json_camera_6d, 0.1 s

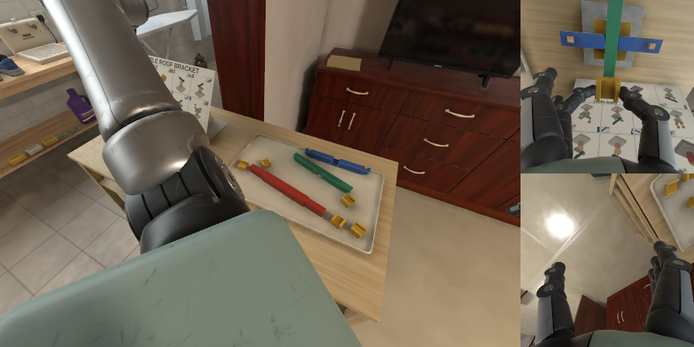R 493 103 318, 0 67 74, -42 -67 61, 126, tips 0 -75 145, 23 74 147, 0 74 147, -23 74 147. L -383 -247 744, 0 68 74, -88 -34 32, 28, tips 0 24 144, 23 -78 145, 0 -22 146, -23 -78 145. Base. Head 65 48. Camera 600, 0 -67 -75
{"right": {"position": [0.493, 0.103, 0.318], "rotation": [-0.905, 0.316, -0.284, -0.425, -0.673, 0.605], "gripper": 0.126, "thumb": [0.000, -0.075, 0.145], "index": [0.023, 0.074, 0.147], "middle": [0.000, 0.074, 0.147], "ring": [-0.023, 0.074, 0.147]}, "left": {"position": [-0.383, -0.247, 0.744], "rotation": [-0.467, 0.652, -0.598, -0.884, -0.341, 0.319], "gripper": 0.028, "thumb": [0.000, 0.024, 0.144], "index": [0.023, -0.078, 0.145], "middle": [0.000, -0.022, 0.146], "ring": [-0.023, -0.078, 0.145]}, "base": [0.000, 0.000, 0.000], "head": [1.132, 0.838]}

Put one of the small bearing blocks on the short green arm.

{"right": {"position": [0.493, 0.103, 0.318], "rotation": [-0.905, 0.316, -0.284, -0.425, -0.674, 0.605], "gripper": 0.126, "thumb": [0.000, -0.075, 0.145], "index": [0.023, 0.074, 0.147], "middle": [0.000, 0.074, 0.147], "ring": [-0.023, 0.074, 0.147]}, "left": {"position": [-0.384, -0.244, 0.746], "rotation": [-0.467, 0.656, -0.593, -0.884, -0.343, 0.316], "gripper": 0.013, "thumb": [0.000, 0.006, 0.138], "index": [0.023, -0.078, 0.145], "middle": [0.000, 0.005, 0.135], "ring": [-0.023, -0.078, 0.145]}, "base": [0.000, 0.000, 0.000], "head": [1.132, 0.838]}
